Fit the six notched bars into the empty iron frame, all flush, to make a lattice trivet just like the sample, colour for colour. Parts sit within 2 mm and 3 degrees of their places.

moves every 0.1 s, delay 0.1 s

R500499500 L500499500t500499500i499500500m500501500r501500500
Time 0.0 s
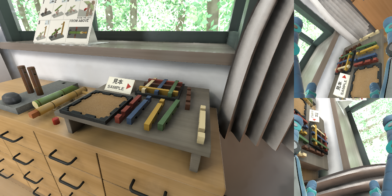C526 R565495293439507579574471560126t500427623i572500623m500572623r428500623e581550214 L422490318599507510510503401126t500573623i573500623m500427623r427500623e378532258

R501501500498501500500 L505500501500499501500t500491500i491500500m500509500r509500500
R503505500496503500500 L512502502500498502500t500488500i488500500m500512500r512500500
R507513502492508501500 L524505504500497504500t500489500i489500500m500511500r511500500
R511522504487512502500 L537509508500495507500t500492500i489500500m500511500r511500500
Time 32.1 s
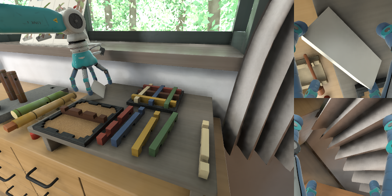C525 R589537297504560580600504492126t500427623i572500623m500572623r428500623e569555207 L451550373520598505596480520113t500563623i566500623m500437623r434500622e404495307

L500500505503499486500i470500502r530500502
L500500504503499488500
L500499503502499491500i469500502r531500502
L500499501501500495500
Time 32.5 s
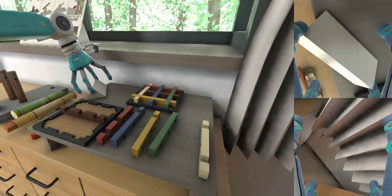C525 R589537297504560580600504492126t500427623i572500623m500572623r428500623e569555207 L452550375538592510589460521113t500563623i566500623m500437623r434500622e400498304

L500499500501500498500i468500502r532500502
hold
Li467500501r533500501
hold
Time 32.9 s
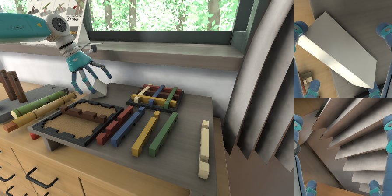C525 R589537297504560580600504492126t500427623i572500623m500572623r428500623e569555207 L452550375541591511588458521113t500563623i566500623m500437623r434500622e400499304

L500500499i466500501r534500501
Lt500505500i470500504m500495500r530500504
Lt500509500i476500507m500490500r525500507
L499500499i477500508r523500508
Li478500507r522500507
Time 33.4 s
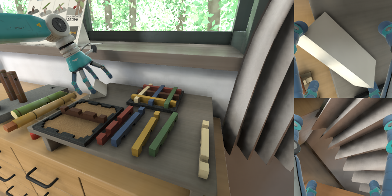C525 R589537297504560580600504492126t500427623i572500623m500572623r428500623e569555207 L452550375541591511588458520126t500570623i566500624m500430623r434500624e400499304

L499501499i479500506r521500506
Li480500505r520500505
Li481500504r519500504
L499503499500500497500i481500504r518500504
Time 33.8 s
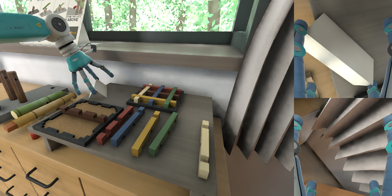C525 R589537297504560580600504492126t500427623i572500623m500572623r428500623e569555207 L452550375541590511588457520126t500573623i568500626m500427623r433500626e399499304

L498504499501500492500i483500503r517500503
L496506499502501486500i484500503r516500503
L494508498503501482500i485500503r515500503
L493509498503501480500i486500503r513500503
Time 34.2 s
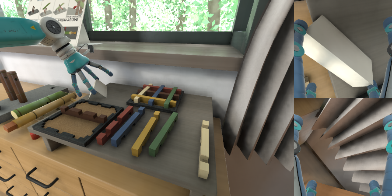C525 R589537297504560580600504492126t500427623i572500623m500572623r428500623e569555207 L451551375555583514581444518126t500572623i567500626m500427623r433500626e396503300

L494508498503501478500i488500503r512500503
L494509498504500479500i489500502r511500502
L493510498504500480500i490500502r510500502
L494508498503501484500i491500502r509500502
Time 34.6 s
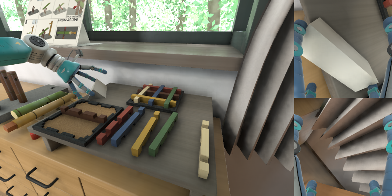C525 R589537297504560580600504492126t500427623i572500623m500572623r428500623e569555207 L450553375578560518559420513126t500572623i567500625m500427623r433500625e395513294

L497505499502501489500i492500502r507500502
L498503499501500495500i493500502r506500501
Li494500502r505500501
Li495500501r504500501
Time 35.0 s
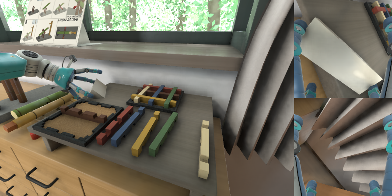C525 R589537297504560580600504492126t500427623i572500623m500572623r428500623e569555207 L449554375585548519547413510126t500572623i567500625m500427623r433500625e397515294

Li496500501r503500501
L499501499i497500501r502500501
L499503499500500499500i498500501r502500501
L499504498500501497500i499500501r501500501
L499503498501501496500i500500501r500500501
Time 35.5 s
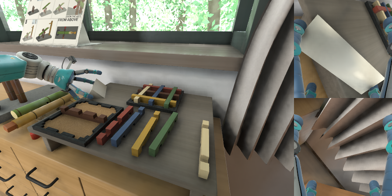C525 R589537297504560580600504492126t500427623i572500623m500572623r428500623e569555207 L448555374586547518546412510126t500572623i569500625m500427623r431500625e398516294

L499502499501500497500r499500500
Li499500500
Li500500499r499500499
Lt500495500i501500499m500504500r498500499
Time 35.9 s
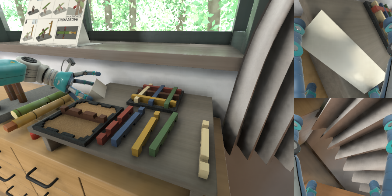C525 R589537297504560580600504492126t500427623i572500623m500572623r428500623e569555207 L448556374588544519543410509126t500571623i570500624m500428623r429500624e398517293

Lt500494500i503500499m500505500r498500499
Lm500505500r498500499
Lt500496500m500504500
Lt500499501i497500501m500503501r503500501
Lt500495502i490500503m500508502r510500503
Lt500499500i496500500m500502500r504500500
Li500500499r500500499
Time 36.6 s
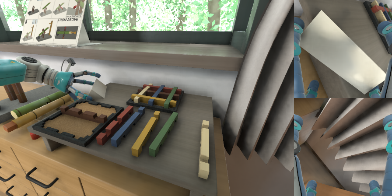C525 R589537297504560580600504492126t500427623i572500623m500572623r428500623e569555207 L448556374588544519543410509114t500564624i569500625m500437624r432500625e398517293

Lt500501500i498500501m500501500r502500501
Lt500496501i491500503m500508501r509500503
Lt500492502i486500504m500513502r514500504
hold
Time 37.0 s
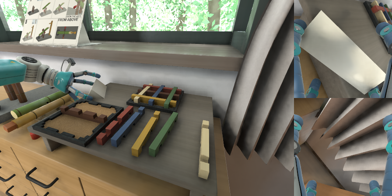C525 R589537297504560580600504492126t500427623i572500623m500572623r428500623e569555207 L448556374588544519543410509104t500561625i568500625m500443625r433500625e398517293

Lm500507501r513500503
hold
hold
hold
Lt500501500i488500503r512500503
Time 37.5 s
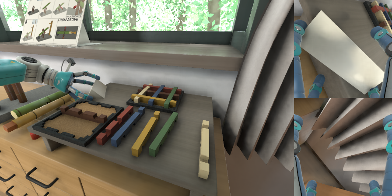C525 R589537297504560580600504492126t500427623i572500623m500572623r428500623e569555207 L448556374588544519543410509093t500556626i567500625m500450626r433500625e398517293

L500496499500500502500t500508497i496500498m500486497r501500498
L500493499499500505500i496500497r502500497
L500489500498500510500t500506498r504500497
L501485500498500514500i496500499r506500499
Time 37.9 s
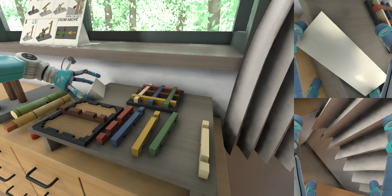C525 R589537297504560580600504492126t500427623i572500623m500572623r428500623e569555207 L448554374584552518551414511112t500563623i566500622m500438624r432500622e396514294

L501483500497500516500r507500500
L501483500497500516500i495500501r507500501
L501487500498500512500i494500501r507500502
L500492499498500507500i493500502
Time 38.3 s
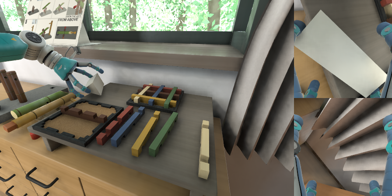C525 R589537297504560580600504492126t500427623i572500623m500572623r428500623e569555207 L448549374570570515568428514115t500564623i567500621m500436623r434500621e393506296

L499495499499500503500i492500502r507500503
Li492500503r508500503
Li491500503
L500499500500500500500r509500503
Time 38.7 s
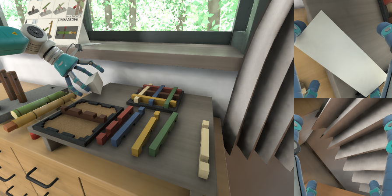C525 R589537297504560580600504492126t500427623i572500623m500572623r428500623e569555207 L448548374568572515570430515115t500564623i567500622m500436623r433500622e392505297

Li490500503r510500503
hold
Li490500503
L501498499i489500502r511500502
L502495498498498502500
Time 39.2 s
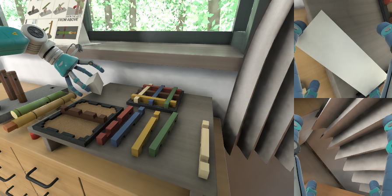C525 R589537297504560580600504492126t500427623i572500623m500572623r428500623e569555207 L448548374568572515570430515115t500564623i567500623m500436623r433500623e393505297

L503491496494497504500i488500502r512500502
L507486494489494508500
L511485491484490512500i488500503r513500503
L512488490482488514500i487500503
